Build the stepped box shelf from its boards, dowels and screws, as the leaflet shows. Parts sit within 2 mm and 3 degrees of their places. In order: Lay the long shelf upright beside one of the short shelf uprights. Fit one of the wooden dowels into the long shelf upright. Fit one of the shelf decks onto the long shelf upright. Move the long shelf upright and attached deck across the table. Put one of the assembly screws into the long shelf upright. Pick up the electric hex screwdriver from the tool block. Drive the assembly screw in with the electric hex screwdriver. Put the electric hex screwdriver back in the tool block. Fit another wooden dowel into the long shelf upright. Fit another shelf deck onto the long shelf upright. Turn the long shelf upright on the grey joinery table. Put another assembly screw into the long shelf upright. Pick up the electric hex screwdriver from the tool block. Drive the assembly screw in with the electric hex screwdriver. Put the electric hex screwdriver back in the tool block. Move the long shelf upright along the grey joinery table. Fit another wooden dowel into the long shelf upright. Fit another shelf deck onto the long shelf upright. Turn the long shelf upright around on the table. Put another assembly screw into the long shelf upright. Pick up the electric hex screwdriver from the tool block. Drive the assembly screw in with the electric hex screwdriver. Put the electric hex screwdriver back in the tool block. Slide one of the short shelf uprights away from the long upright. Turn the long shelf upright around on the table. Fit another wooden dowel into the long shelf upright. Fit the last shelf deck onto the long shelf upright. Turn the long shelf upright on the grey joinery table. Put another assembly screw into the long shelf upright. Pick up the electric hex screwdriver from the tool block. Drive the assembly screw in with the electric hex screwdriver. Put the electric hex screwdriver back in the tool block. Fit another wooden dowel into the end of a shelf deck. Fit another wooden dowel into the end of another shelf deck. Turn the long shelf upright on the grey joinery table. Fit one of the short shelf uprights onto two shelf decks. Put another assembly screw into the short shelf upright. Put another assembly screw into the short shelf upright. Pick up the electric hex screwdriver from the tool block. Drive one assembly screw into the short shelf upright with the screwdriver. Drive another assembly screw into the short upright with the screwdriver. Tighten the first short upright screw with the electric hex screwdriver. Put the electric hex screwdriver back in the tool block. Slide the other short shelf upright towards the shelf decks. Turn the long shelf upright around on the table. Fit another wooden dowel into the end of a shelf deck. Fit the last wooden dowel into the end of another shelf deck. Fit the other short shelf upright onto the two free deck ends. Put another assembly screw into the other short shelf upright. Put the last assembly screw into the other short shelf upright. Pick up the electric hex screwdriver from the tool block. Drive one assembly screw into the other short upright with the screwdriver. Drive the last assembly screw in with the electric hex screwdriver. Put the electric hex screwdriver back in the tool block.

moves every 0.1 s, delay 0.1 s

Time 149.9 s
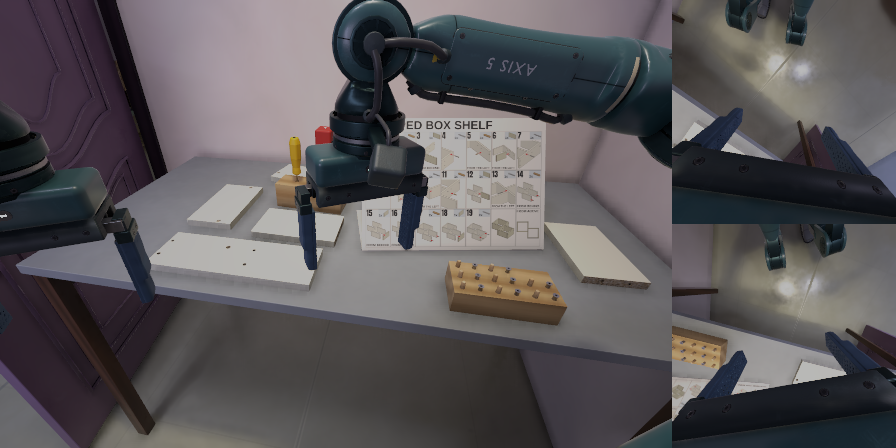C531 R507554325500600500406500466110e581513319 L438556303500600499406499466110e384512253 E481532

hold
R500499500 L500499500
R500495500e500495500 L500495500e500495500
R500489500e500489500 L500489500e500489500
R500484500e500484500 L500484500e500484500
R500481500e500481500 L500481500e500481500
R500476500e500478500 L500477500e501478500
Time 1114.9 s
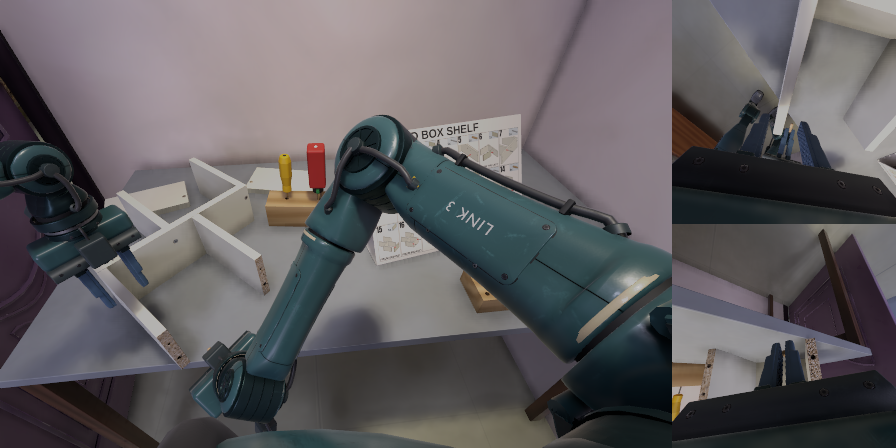C541 R447635314449570550439512422006e513542324 L418602324512599490562500579040e386526261 E478542

L499528499
L499536499
L499538500500499500500
L500539500
L500538500
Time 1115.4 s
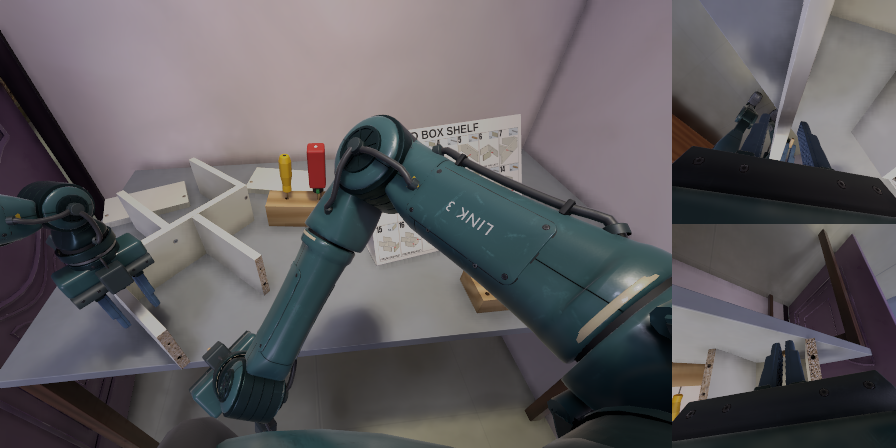C541 R447635314449570550439512422006e513542324 L417618323513599490560501580040e387533263 E478542

L500533500
L500527499
L500515499
L500505500
hold
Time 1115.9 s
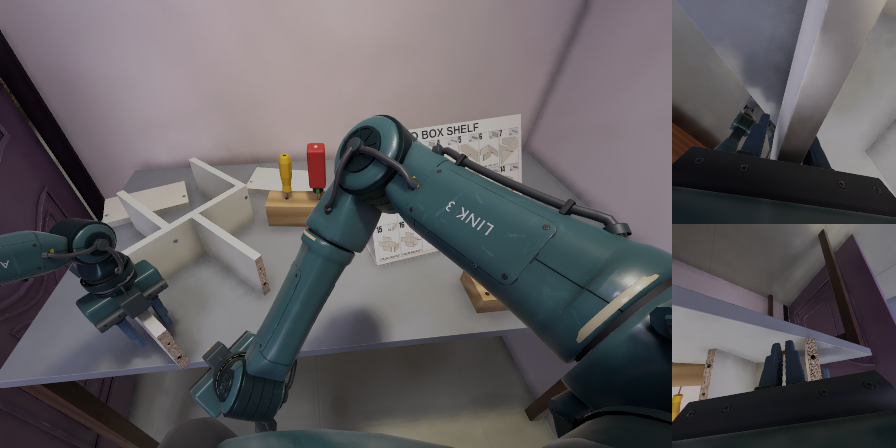C541 R447635314449570550439512422006e513542324 L417631323513599490560500580040e389542266 E478542

hold
hold
hold
L500499501
hold
L500499501
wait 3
L500500500500500500460
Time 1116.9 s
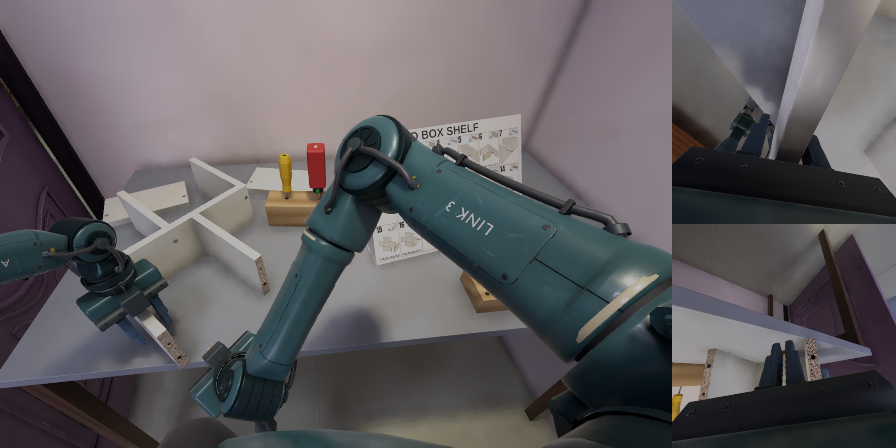C541 R447635314449570550439512422006e513542324 L417631324512599490560500580040e389542266 E478542

hold
hold
hold
hold
hold
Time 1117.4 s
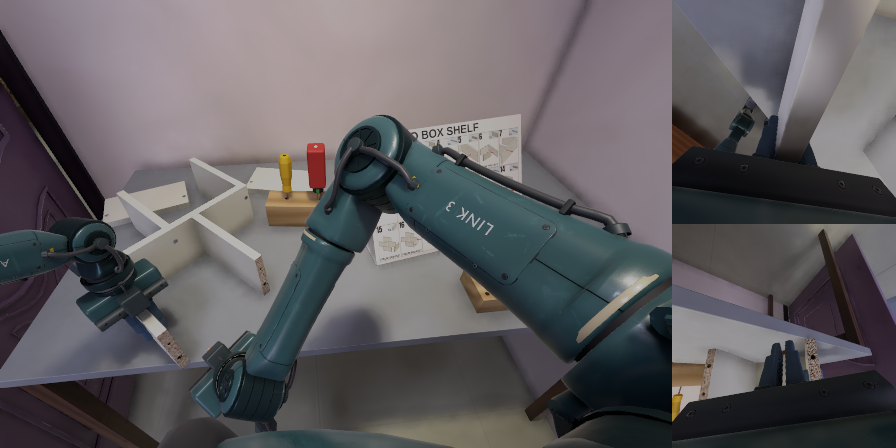C541 R447635314449570550439512422006e513542324 L417631324513599491560499580018e389542266 E478542

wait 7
R492501495
R483501489e491509494
R480501487e493516494
R481501490e493513494
R484500496
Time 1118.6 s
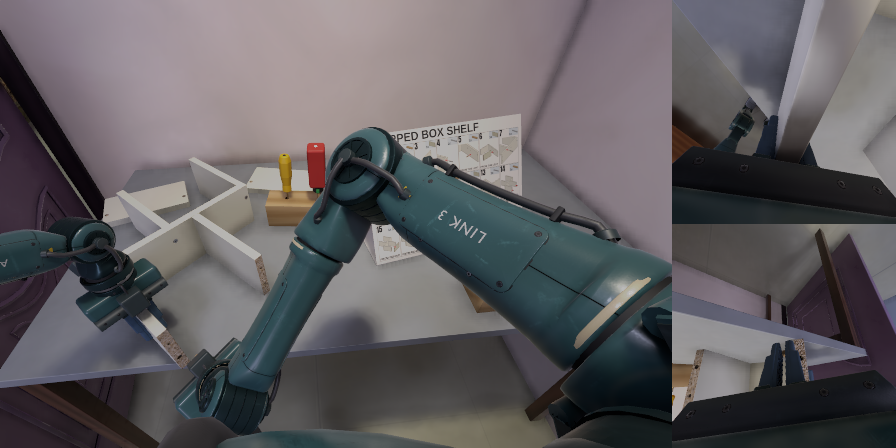C541 R442635310450571550439512422006e510546322 L417631324513599491560499580018e389542266 E478542

R487500501500499500500
R490500504
R493500505e503505501
Re503506501
R499500501
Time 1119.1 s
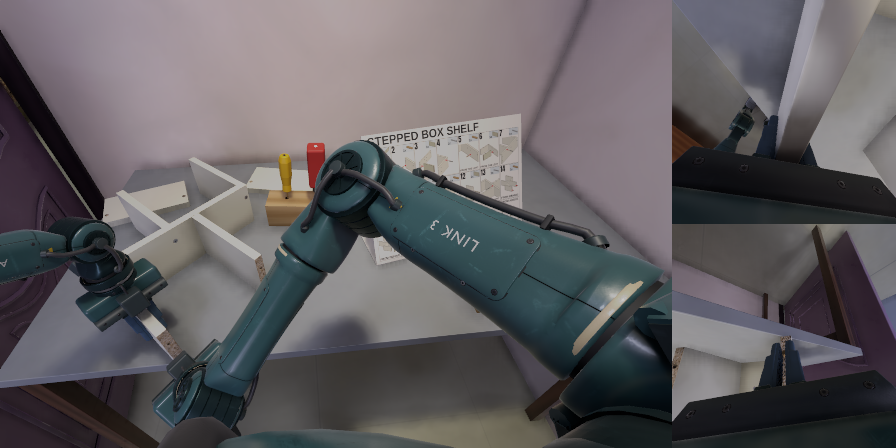C541 R435635311449571549440512421006e508548320 L417631324513599491560499580018e389542266 E478542

hold
hold
R498500502 L501500498499500500500
R496500504 L502500497498500499500
R495500505500500501500 L504500496
R494500506 L505500496
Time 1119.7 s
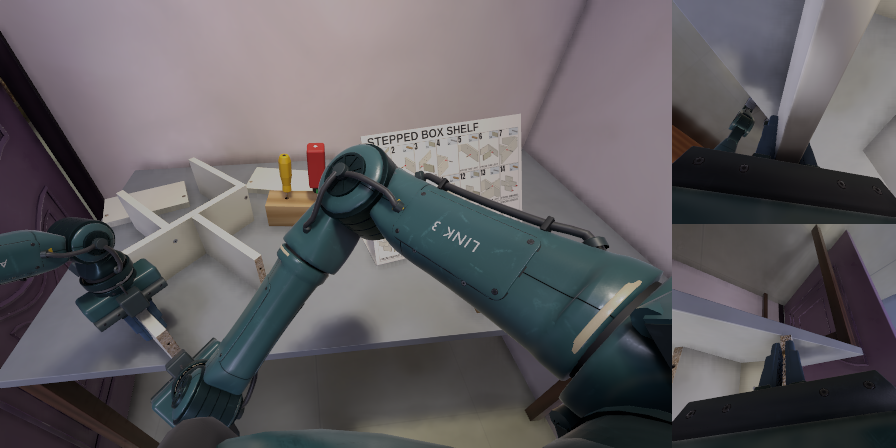C541 R435635311449571549440511421006e509549320 L417631324513599491560499580018e389542265 E478542

R493500507501500501500 L506500495497500498500
R492500507 L507500494
R491500508 L509500493496500497500
R490500509 L510500492
hold
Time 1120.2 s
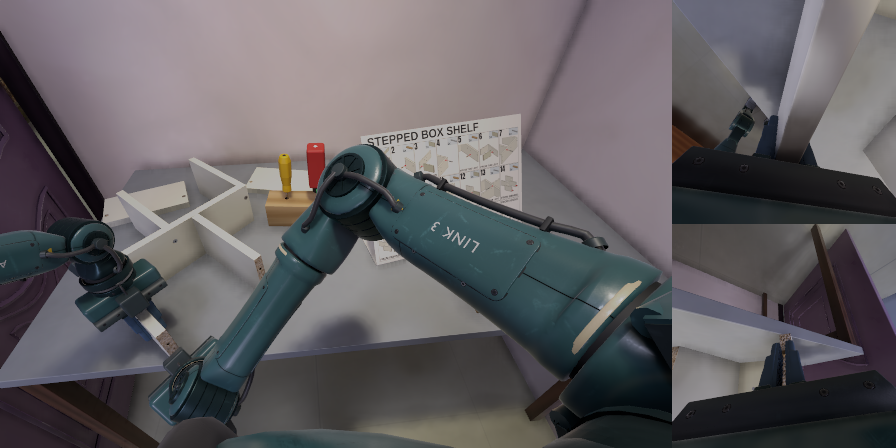C541 R433635312449571549440511421006e508549320 L417631324513599491560499580018e389542265 E478542

hold
R493500508502500502500
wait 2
R494500506501500501500 L508500494497500497500
R496500505 L506500495497500498500
R498500504500500500500 L504500497498500499500
R499500502 L502500499499500500500
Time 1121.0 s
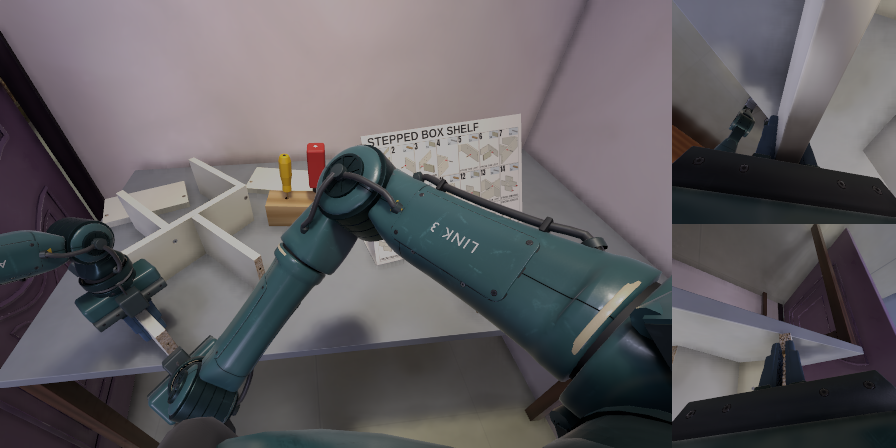C541 R433635312449570549440511421006e508549320 L417631323513599491560499580018e389542265 E478542

R501500501 L500500500
R502500500500501500500 L498500501500500501500
R503500500 L498500502
hold
hold
R502500499
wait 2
R501500500 L499500500
R500500501500500500510 L500500500499500500500
R500500501500500500509
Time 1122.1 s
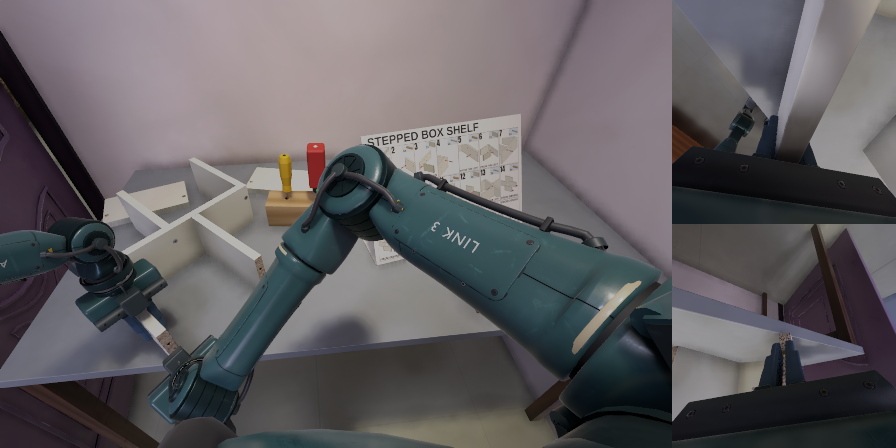C541 R433635312449571549440511421006e508549320 L417631324513599491560499580018e389542265 E478542

hold
L500500499
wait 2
R501500499
R503500497
R506500495
